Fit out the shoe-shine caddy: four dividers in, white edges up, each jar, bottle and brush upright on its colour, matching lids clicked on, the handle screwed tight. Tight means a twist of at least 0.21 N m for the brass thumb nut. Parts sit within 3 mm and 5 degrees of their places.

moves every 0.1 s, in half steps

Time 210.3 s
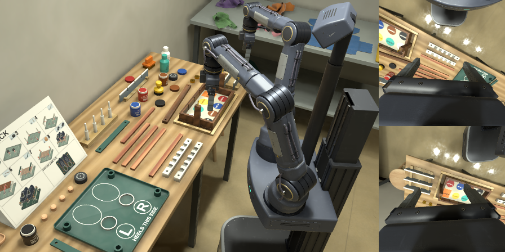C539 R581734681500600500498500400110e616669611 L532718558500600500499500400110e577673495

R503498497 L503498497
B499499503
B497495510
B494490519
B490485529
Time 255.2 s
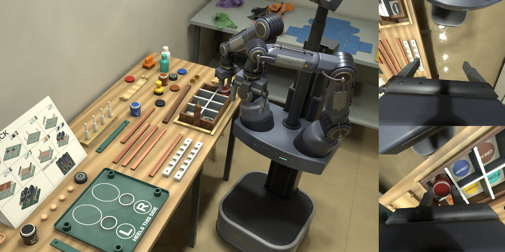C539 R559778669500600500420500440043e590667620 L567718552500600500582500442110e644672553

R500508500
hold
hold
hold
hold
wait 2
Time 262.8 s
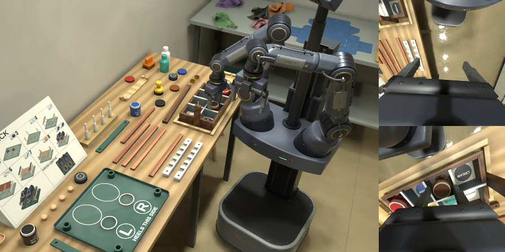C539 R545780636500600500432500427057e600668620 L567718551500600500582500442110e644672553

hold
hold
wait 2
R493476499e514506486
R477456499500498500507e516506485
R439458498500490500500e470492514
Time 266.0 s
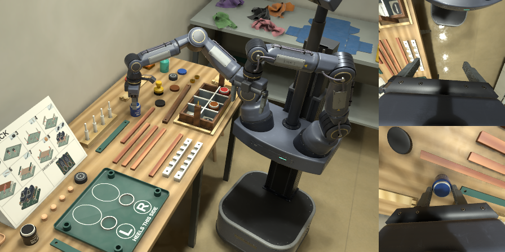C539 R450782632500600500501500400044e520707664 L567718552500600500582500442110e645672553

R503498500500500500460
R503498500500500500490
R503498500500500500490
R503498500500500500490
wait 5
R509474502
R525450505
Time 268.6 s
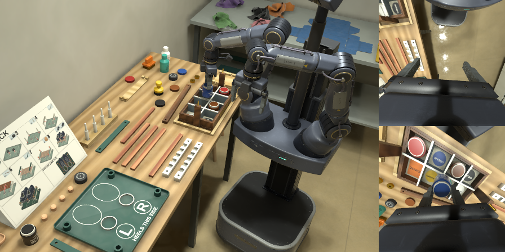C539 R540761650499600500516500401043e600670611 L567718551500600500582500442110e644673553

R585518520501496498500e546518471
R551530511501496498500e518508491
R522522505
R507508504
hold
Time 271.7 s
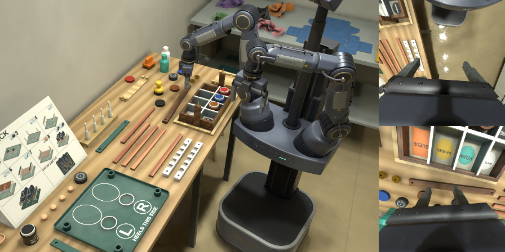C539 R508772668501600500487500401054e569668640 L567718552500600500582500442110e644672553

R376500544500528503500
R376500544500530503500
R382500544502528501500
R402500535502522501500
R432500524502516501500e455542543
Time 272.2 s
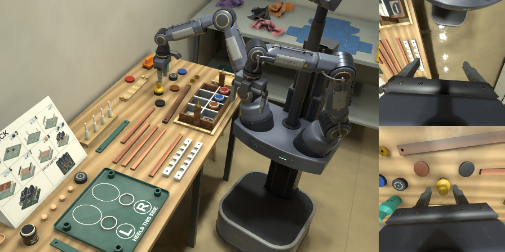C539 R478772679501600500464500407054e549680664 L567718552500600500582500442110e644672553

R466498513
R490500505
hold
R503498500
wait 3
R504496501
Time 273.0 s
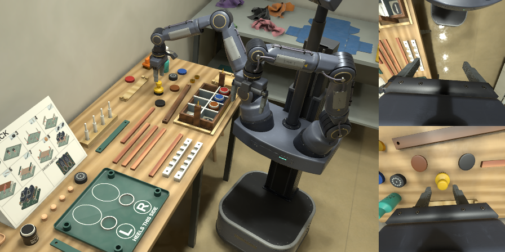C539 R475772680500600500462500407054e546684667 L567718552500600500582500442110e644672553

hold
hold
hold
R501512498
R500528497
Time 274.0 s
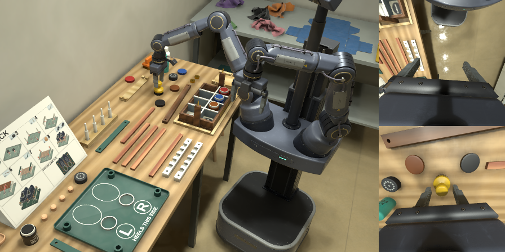C539 R475781679500600500462500407054e544686669 L567718552500600500582500442110e644672553

R502504501500500500460
hold
hold
R503498500500500500460
R503498500500500500469
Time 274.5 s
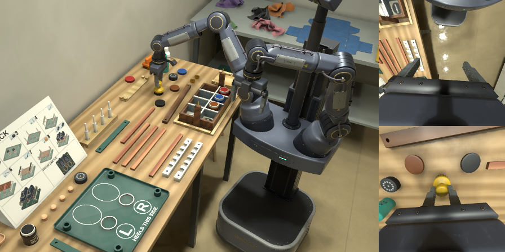C539 R475781679500600500462500407030e544686669 L567718552500600500582500442110e644672553

hold
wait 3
R510474498
R524450494
R560440482500502500500
R597448472500504500500
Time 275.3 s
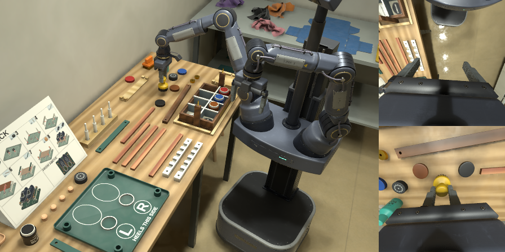C539 R483772676500600500461500408030e550680664 L567718552500600500582500442110e645672553

R619458465500504500500
R623470463500506500500
R627474461500506500500
R626476463498506499500
R623476463498506499500
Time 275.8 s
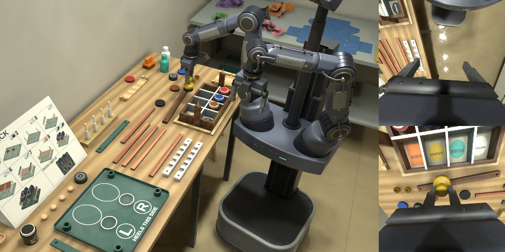C539 R517764666499600500456500410030e573667635 L567718551500600500582500442110e644672553

R619480465
R593494471498504499500
R564508481
R532510493500502497500
R511506499
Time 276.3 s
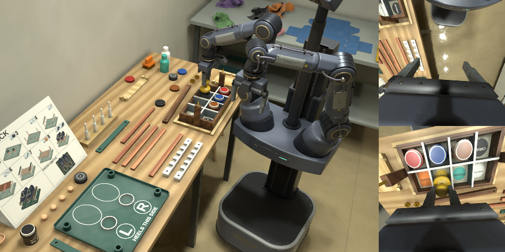C539 R534764660500600500454500411030e588667619 L567718552500600500582500442110e644672553

hold
R502500501
hold
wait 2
R502514501
R500532500
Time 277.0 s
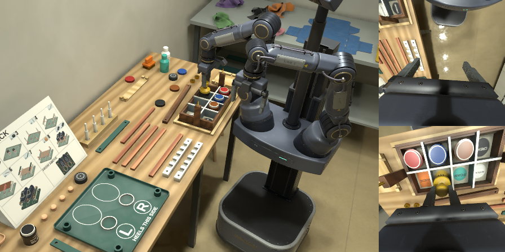C539 R534767661500600500454500411030e587667620 L567718551500600500582500442110e644672553

R500542500
R503546500
R503536500
R503524500
R502516501
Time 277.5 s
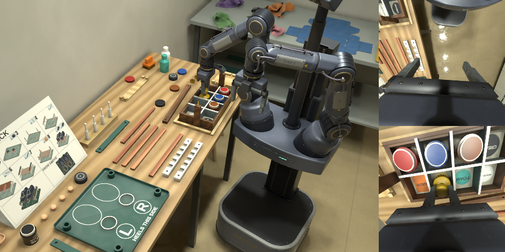C539 R534777660500600500454500411030e582666627 L567718552500600500582500442110e644672553

R502514501500500500518
R503508500
hold
hold
hold
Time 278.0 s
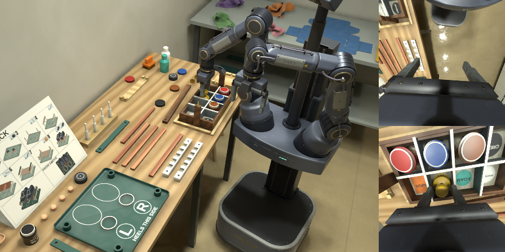C539 R534779660500600500454500411048e581666628 L567718552500600500582500442110e644672553

hold
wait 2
R496474507
R489452519500500500504e510502479
R467450551e481500507
R444462584e450500549
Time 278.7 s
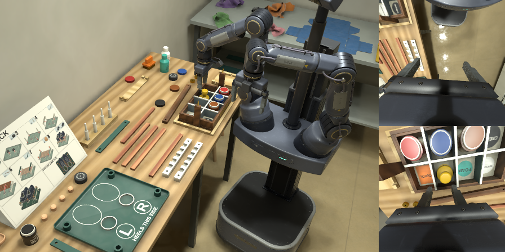C539 R530771666500600500454500411048e580666627 L567718551500600500582500442110e644673553

R430478604500498500500e434506578
R427488608500496500500
R425492610
R424492608502498501500
R426492605
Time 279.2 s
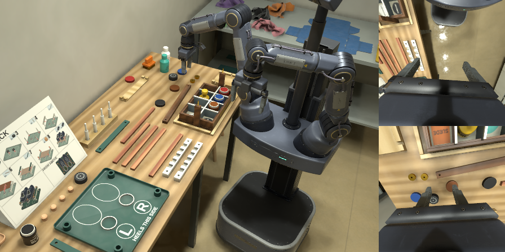C539 R508767697501600500456500410052e562671650 L567718552500600500582500442110e644672553

R426492605500498503500
R428492607
R428492607502498501500e446564588
R431492599502496501500
R437492593
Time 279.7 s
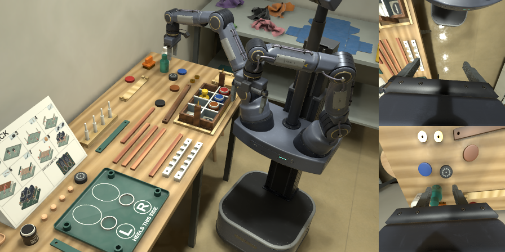C539 R488765726500600499458500409052e547687673 L567718552500600500582500442110e645672553

R443492580502498501500
R455494562
R473496538
R491498513
hold
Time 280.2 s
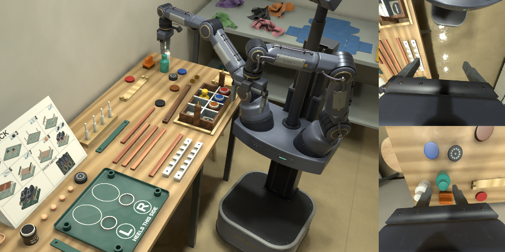C539 R480764737500600500459500409052e537703684 L567718552500600500582500442110e645672553

hold
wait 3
R501498498
hold
hold
R498516499
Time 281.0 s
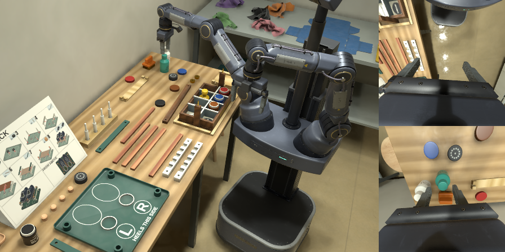C539 R479765737500600500459500409052e537703684 L567718552500600500582500442110e645672553

R495532496
R497538497
R500534500
R503524500
R501512498500500500460
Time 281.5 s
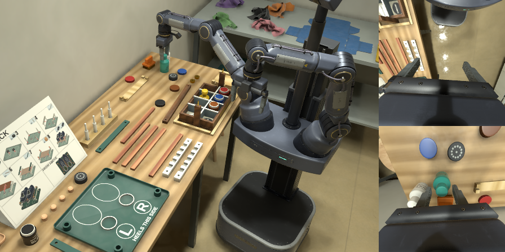C539 R478773737500600500459500409052e536705685 L567718552500600500582500442110e645672553

R501504498500500500460
R503502500500500500460
R503500500
R503500500
R503500500500500500463
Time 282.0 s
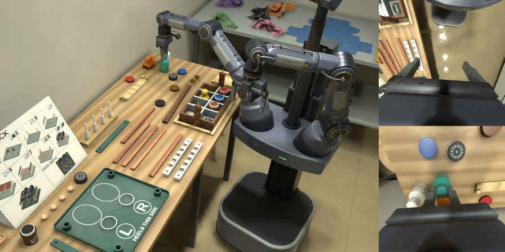C539 R478774737500600500459500409029e536705685 L567718552500600500582500442110e645672553

hold
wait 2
R506476492
R511452481
R528444448
R548452412500498500500
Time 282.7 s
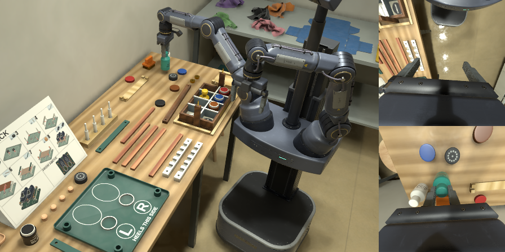C539 R481767731500600500459500409029e540697680 L567718552500600500582500442110e645672553

R559462390
R562476387500498500500
R562484384499496502500
R563484383
R562482384498496499500
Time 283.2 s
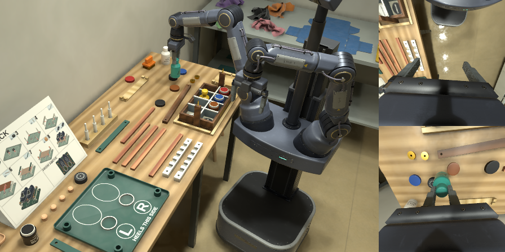C539 R497761701499600500461500408029e557674657 L567718552500600500582500442110e644672553

R562482387
R560484389498498499500
R560484389498496499500e569478419
R562482384e571484416
R560484386498498499500e577490421
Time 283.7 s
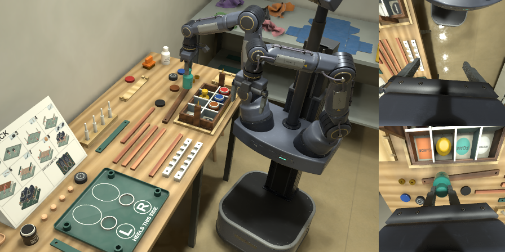C539 R513757670500600501464500407029e576667634 L567718552500600500582500442110e644673553

R560484386e582498431
R558488392498496499500e582506438
R547500417e560508457
R530510446e535506477
R514510475e514502493
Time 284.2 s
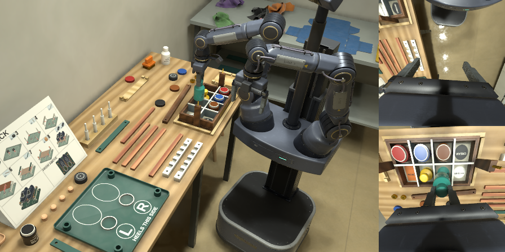C539 R526757645500600500465501406029e594668620 L567718551500600500582500442110e644673553

R504504493e503500500
Re500498500
R502498501
hold
hold
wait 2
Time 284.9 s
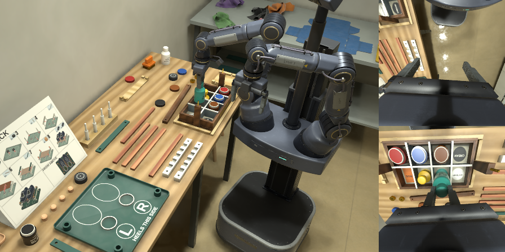C539 R527758644500600500466500406029e594667620 L567718551500600500582500442110e644673553

R502514501
R500532500
R501544498
R503544500
R504536501
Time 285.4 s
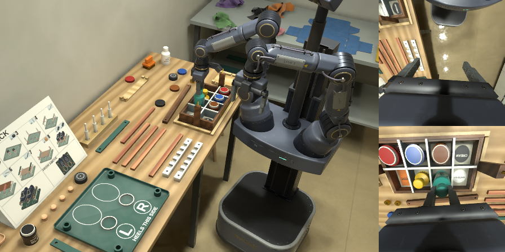C539 R527768644501600500465500406029e590667624 L567718552500600500582500442110e644673553

R502524501
R502516501
R502512501499500502517
R503508500
R503502500500500500500
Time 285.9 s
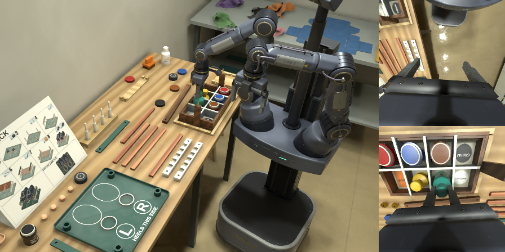C539 R526771644500600500465500406037e587666626 L567718552500600500582500442110e644672553

hold
hold
hold
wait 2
R502476504
R498452512e519502477
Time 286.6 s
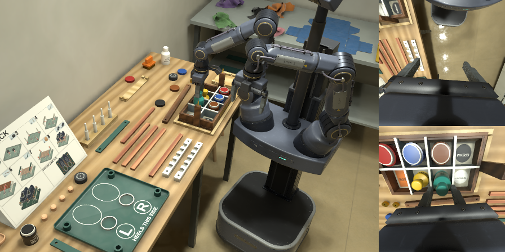C539 R526768644500600500465500406046e588666625 L567718552500600500582500442110e644673553

R485442542502500501500
R471444575502500501506
R462466597502500504500
R459486610502500507500
R457498616502500507500
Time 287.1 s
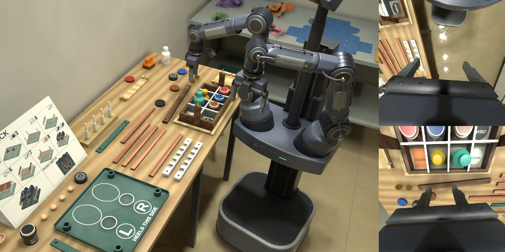C539 R517759667496600501466499406052e582666630 L567718552500600500582500442110e644672553

R457504616504500508500
R456506617504500508500
R455506614504500508500
R457506613504500508500
R455504614505500507500
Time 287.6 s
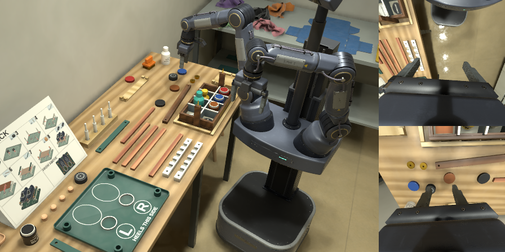C539 R504761699490599503466499406052e565670647 L567718552500600500582500442110e644672553

R457504613505500507500
R455504614504500508500
R455504614504500508500e457544576
R454506616504500508500e461552583
R455506614504500511500
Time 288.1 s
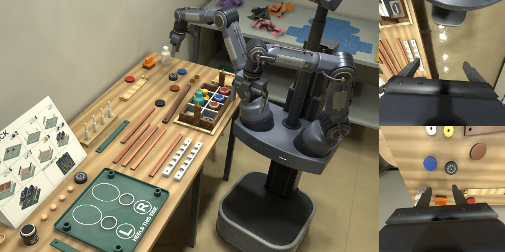C539 R493762727485599505466500406052e551681667 L567718552500600500582500442110e644672553

R455504611504500511500
R455504611504500508500
R456504610504500508500
R466504586
R475502560503502505500
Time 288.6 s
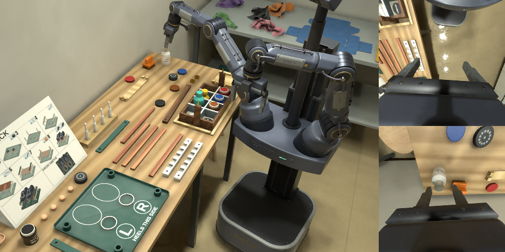C539 R481764757479597507466500406052e542704689 L567718552500600500582500442110e645672553

R487500531
hold
hold
hold
R497514497
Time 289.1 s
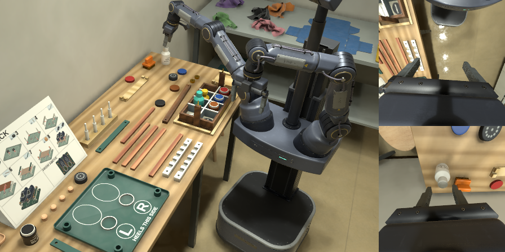C539 R480764759477597509466500406052e541709692 L567718552500600500582500442110e645672553

R495530496
R497538497
R498534499
R501524498
R503514500500498500460
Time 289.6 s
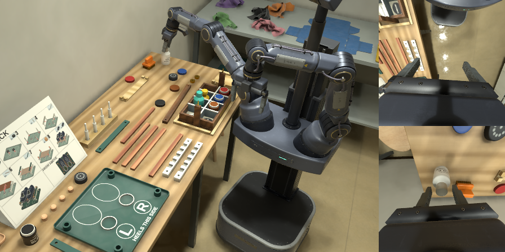C539 R479773759477597508466500406052e540710692 L567718552500600500582500442110e645672553

R503504500500498500460
R503502500500500500460
R501500498
hold
R501498498500500500463
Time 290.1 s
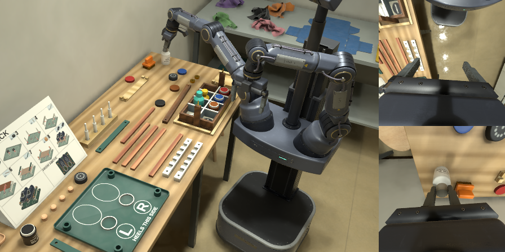C539 R479774759477597508466500406029e540710692 L567718552500600500582500442110e645672553

hold
hold
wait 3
R504476493
R503454479
R502446442
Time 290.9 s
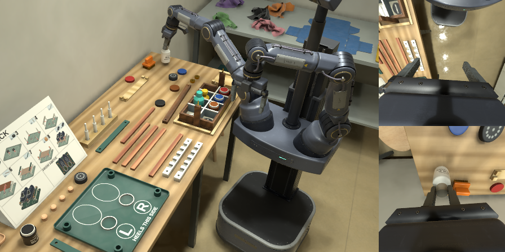C539 R479768756477597508466500406029e540707690 L567718552500600500582500442110e645672553

R505452405500498500500
R504462380
R506478376499498502500
R508486376497496500500
R512484371
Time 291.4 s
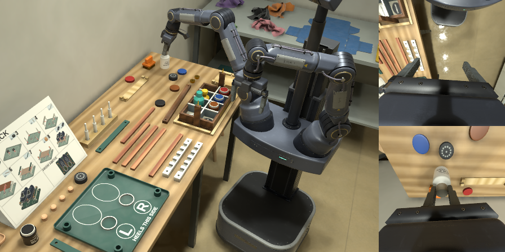C539 R480761723477597508468500405029e547684669 L567718552500600500582500442110e645672553

R517482372498498499500
R521482373500498500500
R525484374
R530484378498498499500
R535484378498496499500
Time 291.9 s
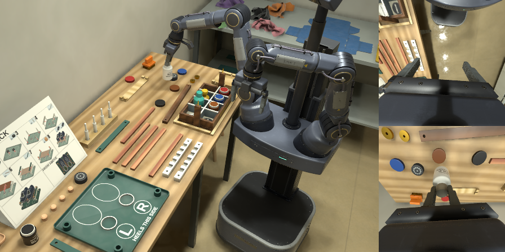C539 R486757689477597508470500405029e562671651 L567718552500600500582500442110e644672553

R540484382
R547484385500498500500e565480445
R552484389500498500500
R561484391498498499500
R566482391497496500500
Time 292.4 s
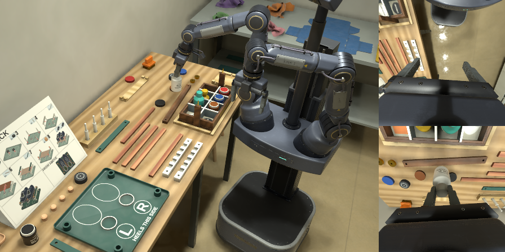C539 R500754658477597507472501404029e581666636 L567718552500600500582500442110e644672553

R571482392e586500445
R572484393498498499500e587508448
R568494398498498499500e580514458
R563504404498496499500e573516467
R548518431e544510482
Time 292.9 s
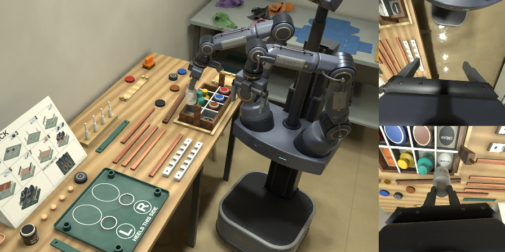C539 R517753631476597507474501403029e603669623 L567718551500600500582500442110e644673553

R527528462
R510522485
R503508497
hold
hold
hold
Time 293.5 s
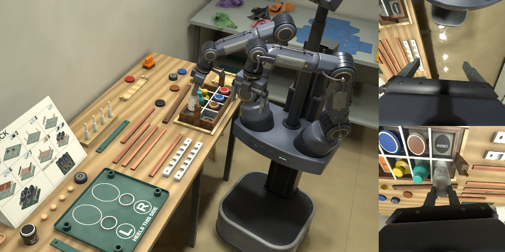C539 R519757628477597506475500403029e605669623 L567718551500600500582500442110e644673553

R502514501
R502532501
R502544501
R502546501
R502536501
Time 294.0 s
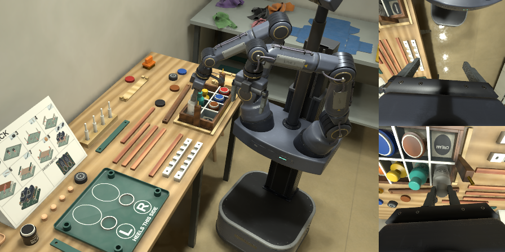C539 R519766628477597506475500403029e599668624 L567718551500600500582500442110e644673553

R502522501
R503516500
R503514500500500500517
hold
R502504501
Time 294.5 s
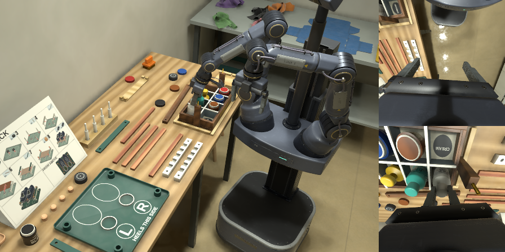C539 R519771628477597506475500403029e596667625 L567718551500600500582500442110e644672553

hold
R502502501
hold
hold
hold
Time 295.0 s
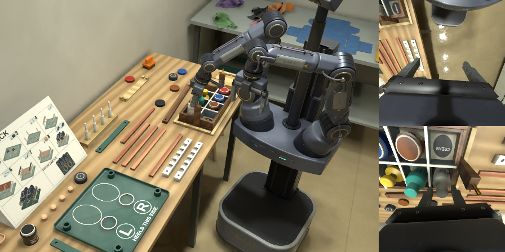C539 R519771628477597506474500403046e595667625 L567718551500600500582500442110e644673553

R499472504
R494448516500500500528e529504491
R478444547499502502500
R460454581499504502500
R447478602502506501500
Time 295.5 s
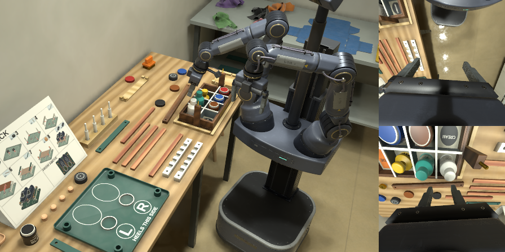C539 R514761637476597506473499404052e597667626 L567718551500600500582500442110e644672553

R443500614502508501500
R440510617502508501500
R440514617503508503500
R443516617502510504500
R440516620502510504500
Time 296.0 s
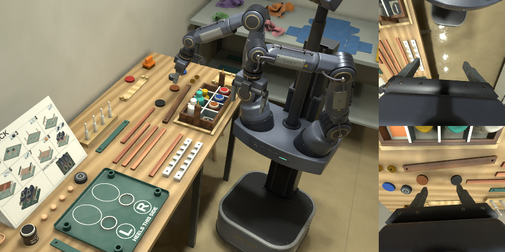C539 R498763668476597508466499406074e575667640 L567718552500600500582500442110e644672553

R442514618503508503500
R443514614503508503500
R441514615502508504500
R441514615502508504500
R441516615502510504500e439548572
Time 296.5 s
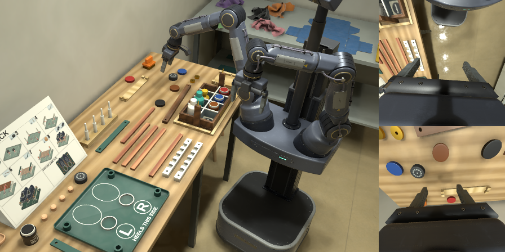C539 R481767700475596511459500409074e555675657 L567718552500600500582500442110e644672553

R440516614502510504500e444556576
R440514620502508504500
R440514617502508504500
R442514611502508504500
R443514607503508503500
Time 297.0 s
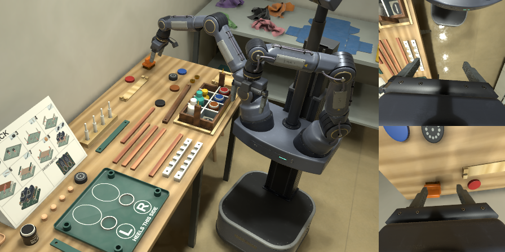C539 R466771728474596513453500412074e540694676 L567718552500600500582500442110e645672553

R453512589503508503500
R466508565502506504500
R483502535
R495500512
hold
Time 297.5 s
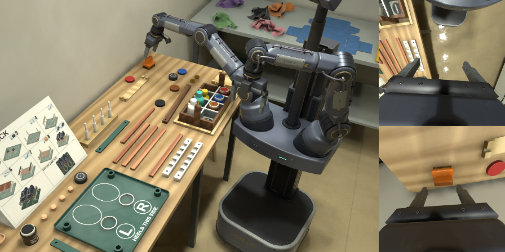C539 R457774746473595516449500414074e532711685 L567718552500600500582500442110e645672553

hold
R498510499
R495524496
R495532496
R498528496
